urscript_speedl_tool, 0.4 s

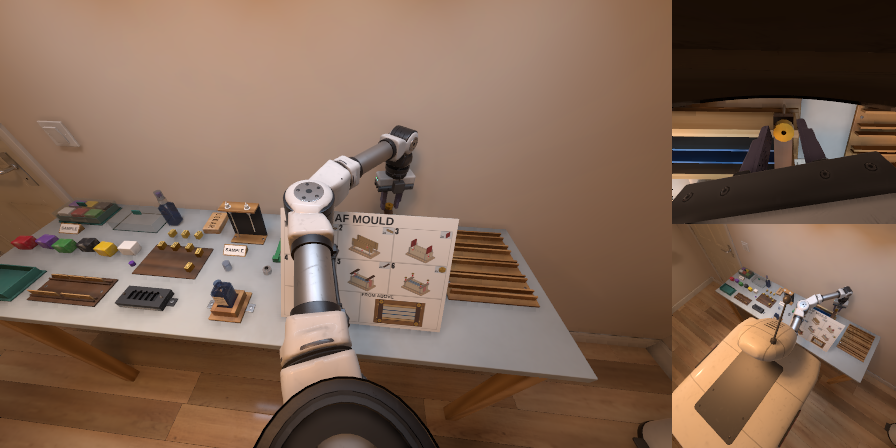R 180 493 622, -1 100 0, 99 1 15, 36. Base. Camera 1487, 0 68 73, 100 0 0

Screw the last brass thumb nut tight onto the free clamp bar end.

speedl(in_tool([0.000, 0.000, 0.000, -0.01, 0.01, -1.97]), a=5)
rq_move(172)
set_base([0.000, 0.000, 0.000])
